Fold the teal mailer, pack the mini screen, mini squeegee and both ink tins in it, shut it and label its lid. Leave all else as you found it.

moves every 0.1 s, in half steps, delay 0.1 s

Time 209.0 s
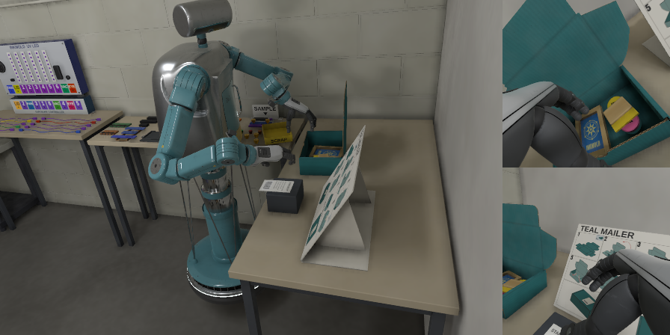C529 R506654536525574563597481485064t515507624i521586625m504586625e410650537 L533663621500600500400500507081t515501625i521406626m504406625e520628694

hold
hold
hold
hold
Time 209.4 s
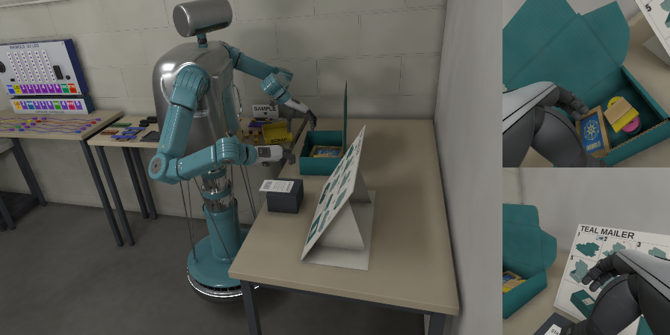C529 R506654536525574563597480485064t515507624i521586625m504586625e410650537 L533663621500600500400500507081t515501625i521406626m504406625e521628694

R530490517506502513500t500504500i500498500m500498500 L527476521489496509500t500498500i500502500m500502500e515472541
R562480533509504525500t500509500i500492500m500492500 L555452542478492519500t500493500i500507500m500508500e519462576
R579476541510504531500t500513500i500488500m500488500 L573440554472490521500t500489500i500511500m500512500e510470587
R580476543510506531500t500512500i500488500m500488500 L569442554470490522500t500489500i500511500m500512500e500482583
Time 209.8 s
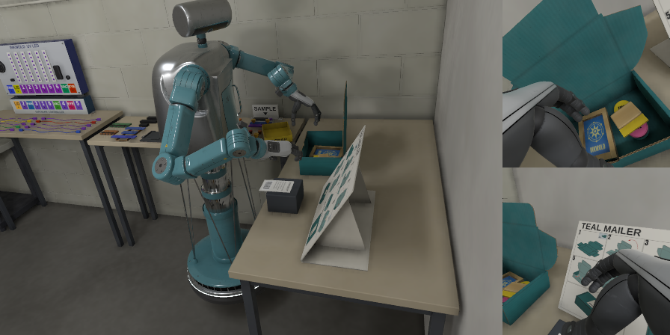C529 R514651541517573566598493483053t515513624i521581625m504581625e416647531 L540656626491599490400492504071t515497625i521411626m504411626e523624701

R580476543507508527500t500510500i500488500m500488500 L567442556470488522500t500489500i500511500m500512500
R582476545507508523500t500507500i500495500m500495500 L567444558472488519500t500490500i500512500m500512500
R586480546506508517500t500502500i500495500m500496500e601482488 L570448562472488515500t500490500i500512500m500512500
R586482546503510512500i500499500m500499500e599496506 L572450566469488514500t500490500i500506500m500506500
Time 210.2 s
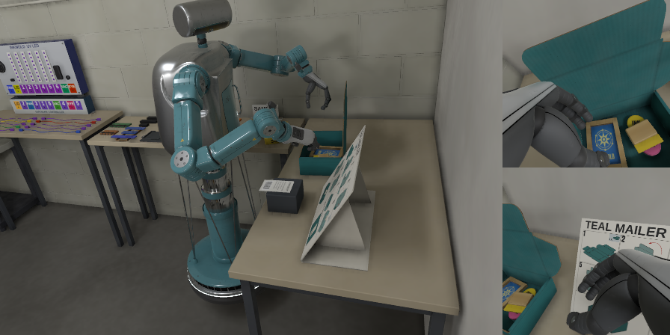C529 R531646550505572569597514478030t515525624i521569626m504569626e435639520 L554644637479592468403477499043t515484625i521426626m504427626e522620718

R582484549500512504500t500503499i500496499m501497499 L573458568469488510500t500495500i500503500m500501500e480502553
R582486549498514496500t500501500i500499500m500499500 L574466568470490504500t500497499i500505499m500503499
R582490549497514488500t500504499i500497499m500498499 L578480567471492495500t500499500i500503500m500502500
R580496549496516484500t501509498i500494499m500497499 L580492565474496485500t500497500i500502500m500501500
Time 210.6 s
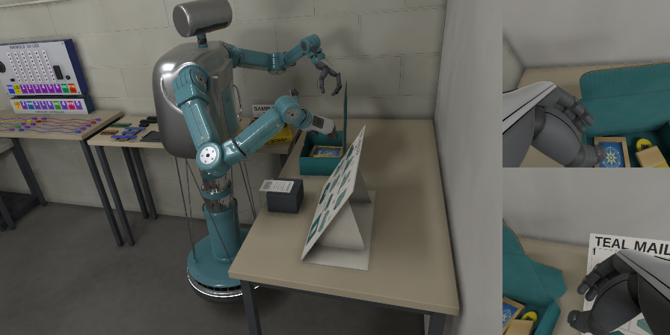C529 R549643560510572569594515470026t515526624i521567625m504567625e455639523 L570635651477581446404471498030t515477624i521433625m504432625e518620729

R577502553494516481500t500500501i500501500m500501500 L573510558477502477500t501490498i500505499m500503499
R569508552493514479500t500497501m500501501 L562528551481506472500t500499500i501500500m500501500
R542506535496510484500 L552546544484508470500t500501500i500498500
L541552537486508469500t499503501m500499501
